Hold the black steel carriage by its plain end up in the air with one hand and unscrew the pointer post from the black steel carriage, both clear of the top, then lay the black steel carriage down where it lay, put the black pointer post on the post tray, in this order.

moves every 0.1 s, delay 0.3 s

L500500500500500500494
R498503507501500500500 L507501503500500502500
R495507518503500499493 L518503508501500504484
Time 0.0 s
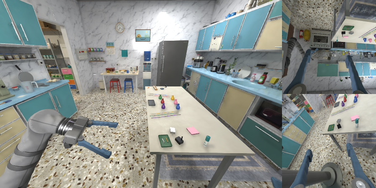C524 R601599285451556566587531538124e614631198 L470585321590543508496489599124e381622273

R491514533505501499500 L533505516501500507500
R488520548507501498494 L547507524502500510489e511477553
R485524557508501498500e476521529 L557508529502499513500e521472566
R484526563509501497495e472522533 L562509532503499514490e532470572
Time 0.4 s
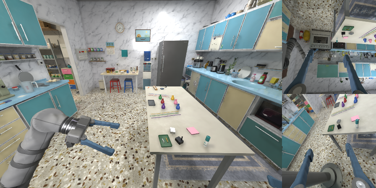C524 R600601290451555568587530539117e612632200 L474585323588546508497488599108e381619278

R483527564510501497500 L564509532503499514500e541470571
R482527565510502497495 L564509532503499514489e549471567
R482527565510502497500 L565509532503499514500e556470562
R482527566510502497495 L565509532503499515489e560469557
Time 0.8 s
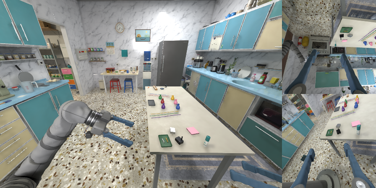C524 R595609308452550572588524541107e605638209 L493588333581559509499486599088e389610300

R482527565510502497500 L565509532503499515500e563468551
R482526566510502497495 L565509532503499515489
R482527565510502497500 L565509532503499514500
R482527565510502497496e462508534 L565509532504499514490
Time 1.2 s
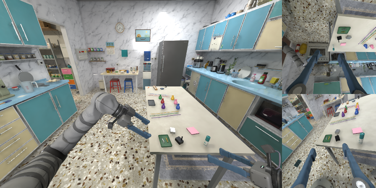C524 R590616326454544577589518542097e597643217 L511591342572569510501484599066e402603315

R482527565510502497500e462505535 L565509532504499514500
R482527565510502497495e462503536 L565509531504499515489e569455522
R482527565510502497500e464500536 L565509532503499515500e571453516
R482527565510502497500e466497537 L565509532503499514494e572448511
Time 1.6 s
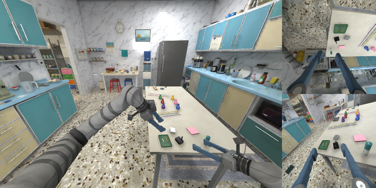C524 R584626349457536582590511542088e583646231 L533594353558580513503482598046e428589330

R484525559508502497500e471495534 L559507529503499513500e567452504
R487521549507502497500e477494529 L549506524503499510500
R491514534 L534503517503499507500
R494508519503501499497
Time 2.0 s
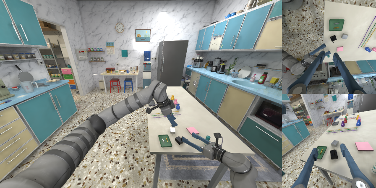C524 R579633367458530586590504542083e576646240 L551597362546588514506481598030e445578334

hold
L503500501
hold
hold
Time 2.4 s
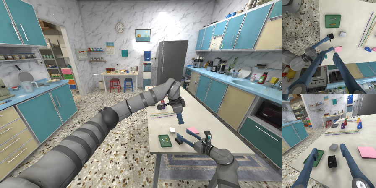C524 R576638378460526588591500542081e570644248 L562598367538591517507479598030e462567333

hold
hold
R499508504500500500496 L500500500509520504500
R497516509500500500489 L500500500517540508500
R493528515 L500500500524557511500
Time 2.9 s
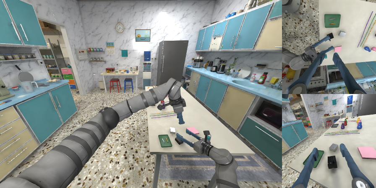C524 R576638378460526588591500541080e570644248 L562598367539591517507479597030e462567334

R491535519500500500481 L500500501527563512500e494483502
R490540520 L500500501527565512500e494484502
R491539519500500500495 L500500500528566512500e495485501
R493534515 L500500500527566513500e495484501
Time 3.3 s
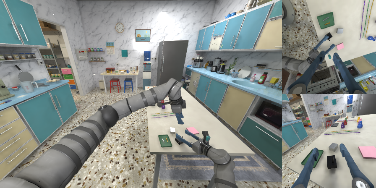C524 R575643381460526588591500542063e568644250 L562598367538591518546465581030e460563334

R495527511 L500500500528566513500e496484501
R497519506 L499500500528566513500e496484500
R499512503 L499500500526563512500e496485500
L499500500519546509500
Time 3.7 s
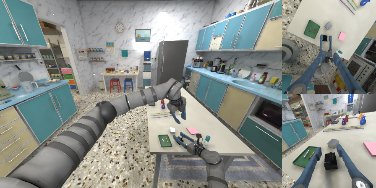C524 R572655387459525588591500542056e566642253 L562598367539591518589459517030e459558334

hold
R500501500
hold
hold
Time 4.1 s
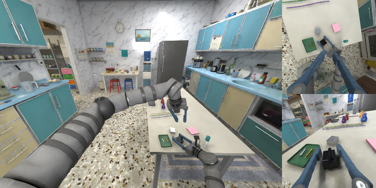C524 R572659388460525588591500542056e566642254 L562598367539591517585472456030e458554335

R500500500500500500460 L500500500500501500500
R500500500500500500460
R500500500500500500460
R500500500500500500460
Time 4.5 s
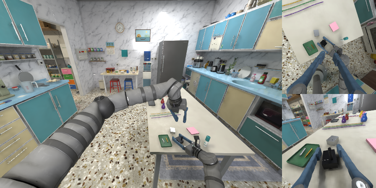C524 R572659388460526588591500542056e566642254 L562598367538591517581476447030e458554334

R500500500500500500490
R500500500500500500490
R500500500500500500490
hold
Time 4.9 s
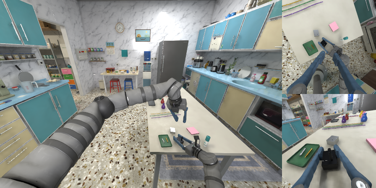C524 R572659388460526588591500542035e566642254 L562598367539591517581475447030e458554334

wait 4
R500489500 L502505501
R500477499500500499500e498500500 L505511501500500500497
R500466498502500495500 L508519502
R499462497504500491500 L510524502500500500495
R499464495507500486500 L512527504
R498465493509500482500 L513529504501500500497
R498466492510500479490 L513529504
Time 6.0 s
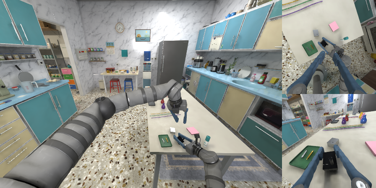C524 R572652388460526588591498542035e566642253 L564602368539591517581475447029e460556334

R498470492510500478475e499505488 L512528504
R498479494507500484500 L508520502500500499500
hold
R499496499
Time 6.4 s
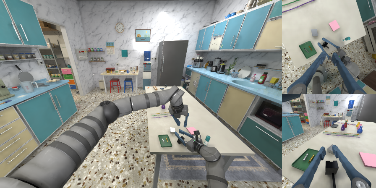C524 R572642386465525590589480540025e566644251 L567610369538591517581476447023e463560334

R500498500
hold
R500500500500500500509
R501501499497500500500 L496497499501500499500
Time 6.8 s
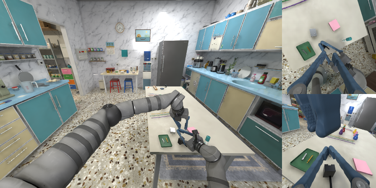C524 R571637384469525592585465539000e566644249 L569615369539590517581475447023e465563333

R502503497493501500520 L490494497502500498500
R504503495487501500500e517496505 L482488494503499496500
R506505493483502500525e529493506 L475484492504499495500
R508505491479502500500e539490509 L471481490504499494500
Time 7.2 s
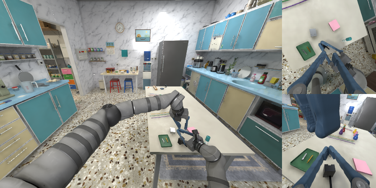C524 R571637384469527591585466539008e566644249 L568614369540590518581475446023e463563334

R509506490478502501514e553485509 L469481489504499494500
R509506490477502501500e563478510 L473483490503500495500
R510507490477502501514e566472512 L478486492503500496500
R510507489477502500500e559468516 L486491495502500497500
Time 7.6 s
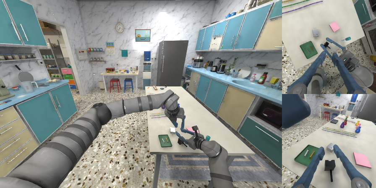C524 R573639382470542586586473543039e573643250 L561610367544587522580473446023e453563335

R510507489477502500514e549467519
R509506489477502500500e542465521 L497498499
R509506489477502501508e538463523
R508505490479502501500e532465521
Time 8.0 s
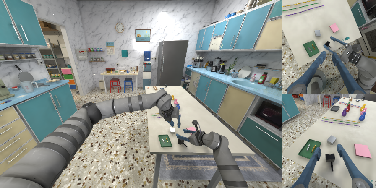C524 R575640379472561574587485546065e592635254 L554605364548584525579471446023e442563336

R508504491483502500500e525470517
R506502494489501500500e516479512
hold
hold
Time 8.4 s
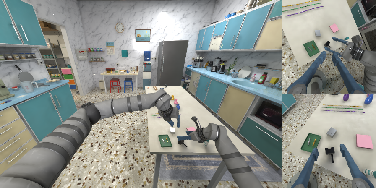C524 R578642376473577558589497546080e604625260 L554605364548584525579471446023e441563336

hold
hold
R498511503500500500490e500500500 L500500500501502501500
R496521506500500500481e500500500 L500500500502504502500
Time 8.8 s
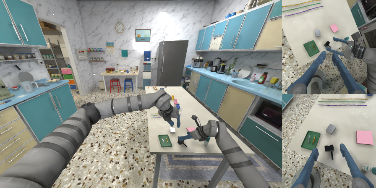C524 R579643375473581553589500546080e608620263 L554605364548584525579471446023e441563336

R495529507e501500500 L500500500504507502500
R495530507500501500476e501499499 L500500500506510503500
R497527505e502499499 L500500500507512503500
R498522504e502500499 L500500500507512504500
R500516502e503499499 L500500500506510503500
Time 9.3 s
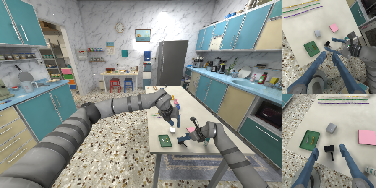C524 R578649377473581552589500546058e608619263 L554605364548584525577474441023e441562336

R499510501e503498499 L500500500505508503500
hold
hold
L500500500500501500500
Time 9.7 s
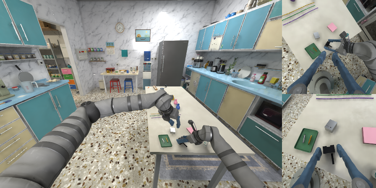C524 R577655378474581552589500545056e609619263 L554605364548584525570481431023e441561336

hold
hold
R500500500500500500460
R500500500500500500460
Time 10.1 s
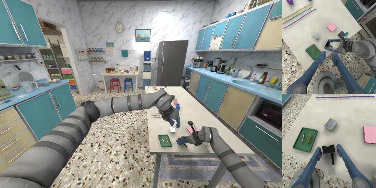C524 R577656378474581553589500545056e609619263 L554605364548584525567483428023e441560336

R500500500500500500460
hold
R500500500500500500460
R500500500500500500460
hold
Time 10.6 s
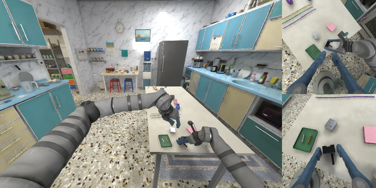C524 R577656378474581553589500545045e609619263 L554605364548584525567483428023e441560336

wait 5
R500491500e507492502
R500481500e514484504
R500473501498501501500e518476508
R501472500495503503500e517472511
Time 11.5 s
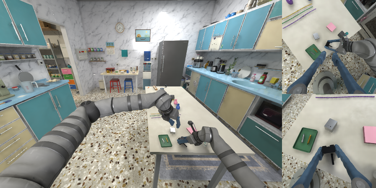C524 R577656378474581553589500545039e609619263 L554605364548584525567483428023e441560336

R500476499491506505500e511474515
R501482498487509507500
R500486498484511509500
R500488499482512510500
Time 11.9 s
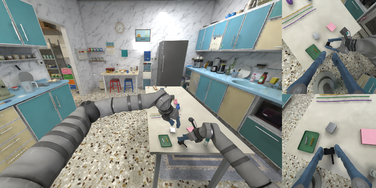C524 R577649378473582551590502543041e614613265 L554605364548584525567483428023e441560336

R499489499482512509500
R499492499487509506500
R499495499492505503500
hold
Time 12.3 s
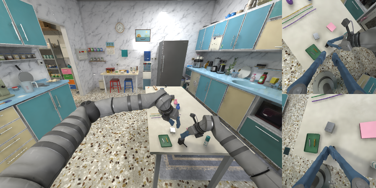C524 R577644377470587538594519529000e614604273 L554605364548584525567483428023e441560336

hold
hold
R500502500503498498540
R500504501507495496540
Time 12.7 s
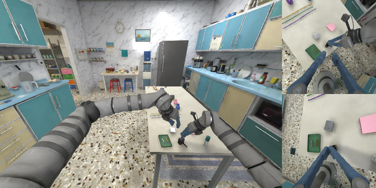C524 R577643377469589534594524523000e613602275 L554605364548584525567483428023e441560336

R500507501512492494540
R500508501516490492540
R500511501518488491540
R500511501518488491527
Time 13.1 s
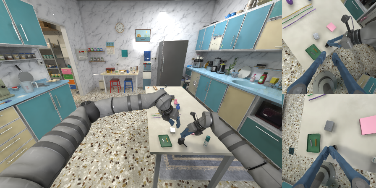C524 R577644377471588538594519528018e614603273 L554605364548584525567483428023e441560336

R500516501514491493500
R500521500509494495492
R500526500
R500527500
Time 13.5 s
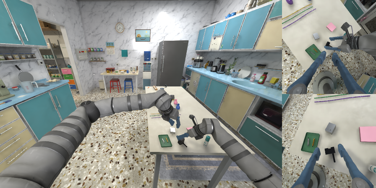C524 R577647378474583550591504542066e616609266 L554605364548584525567483428023e441560336

R500522500
R500515500
R500508500
hold
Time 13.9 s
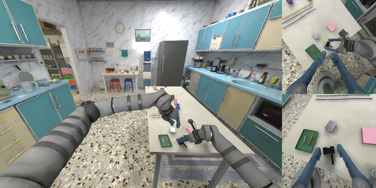C524 R577655378474581552590500544058e615613264 L554605364548584525567483428023e441560336

hold
hold
R500500500500500500460
R500500500500500500460
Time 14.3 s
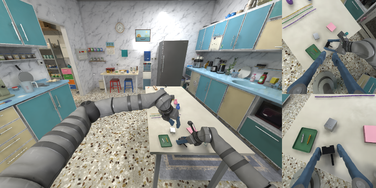C524 R577657378474581552590500544058e614614263 L554605364548584525567483428023e441560336

R500500500500500500460
R500500500500500500460
R500500500500500500490
R500500500500500500490
R500500500500500500490
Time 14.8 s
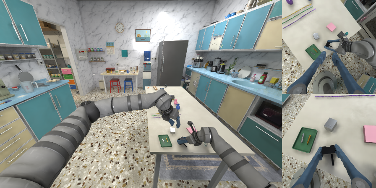C524 R577657378474581552590500544039e614614263 L554605364548584525567483428023e441560336

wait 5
R500499500
R500498500
R500497500
R500495500
hold
R500495500
hold
hold
R500498500
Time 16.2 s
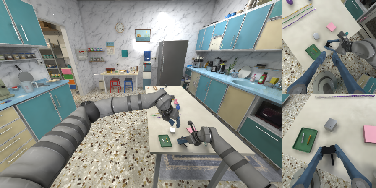C524 R577656378474581552590500544039e614614263 L554605364548584525567483428023e441560336

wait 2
R500497500
R500495500
R500492500
R501491499
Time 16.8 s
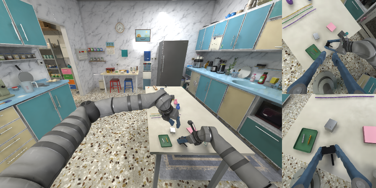C524 R577656378474581552590500544039e615613263 L554605364548584525567483428023e441560336

R501489499499501501500
R501487499497503502500e500497504
R500485500495505504500e498494508
R500484500492507505500
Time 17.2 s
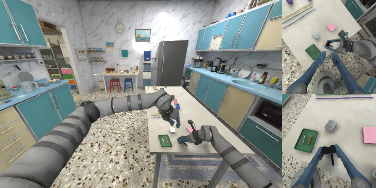C524 R577654378474581552590500544039e615612264 L554605364548584525567483428023e441560336

R500483499488510507500
R500482499485512508500e500478520
R499483498483514509500e501474522
R500484499483515510500e500474522
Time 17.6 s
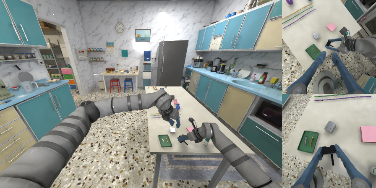C524 R577650378474583549592506539039e615610267 L554605364548584525567483428023e441560336

R500485499483515510500
R500486499483515510500
R499487498483515510500
R499488498482515510500
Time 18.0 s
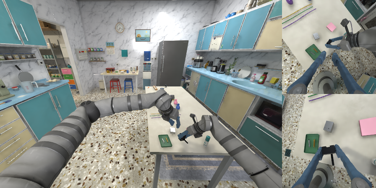C524 R577645377471588538595521522039e614602274 L554605364548584525567483428023e441560336

R500489498482515510500
R500490499483515510500
R499491499483515509500
R499492499483517509500 L501501500
